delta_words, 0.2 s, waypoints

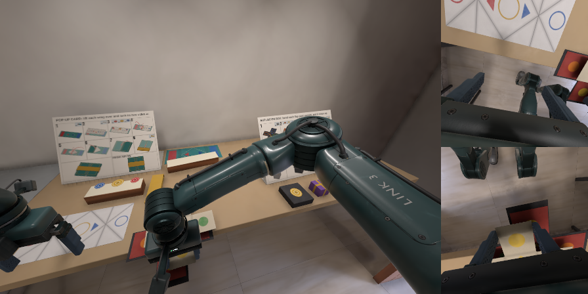R -100 440 186, 2 100 6, -96 3 -26, 65. L -381 364 159, 0 100 0, 97 0 25, 110. Base. Camera 1277, 0 50 87, 100 0 0

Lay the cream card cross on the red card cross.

R left 27 down 12 near 9 tipaway 0 close 3 L right 0 B500500500
